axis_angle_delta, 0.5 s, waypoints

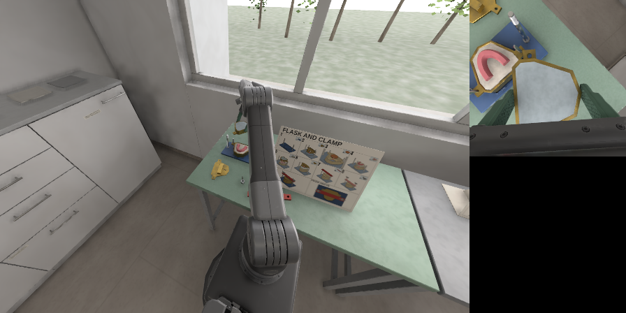R 679 342 967, -29 23 -93, 62 79 0, 95. Base. Camera -93 35 1564, 62 29 -73, 42 -91 0

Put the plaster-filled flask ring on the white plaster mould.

position: -4.3 -1.3 3.5; rotation: 0.00 0.01 1.00 44.8; gripper: 8.5
base: 0.0 0.0 0.0
